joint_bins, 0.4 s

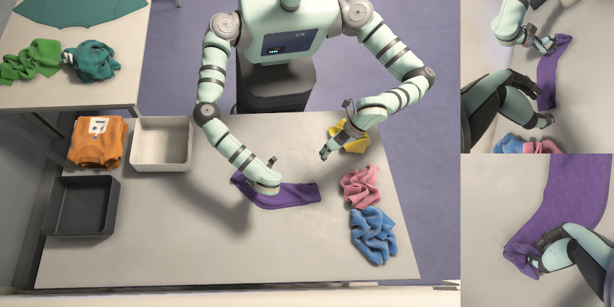R joints 84 38 -77 62 130 -124 48, 519 -208 791, -69 -52 -50, 40 30 -87, 0, tips 14 37 102, 18 48 104, 4 49 104. L joints 74 51 -46 107 103 -88 32, 517 77 922, -4 7 -100, -50 86 8, 39, tips 12 -14 104, 18 -65 105, 3 -65 105. Torso joints 176. Base. Camera 888 -284 1797, -42 3 -91, 13 99 -3

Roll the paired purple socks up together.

127 125 132 123 120 135 123 0 128 128 128 128 128 128 128 128 128 128 128 128 128 128 128 128 122 128 128 128 128 128 128 128 128 128 128 128 128 128
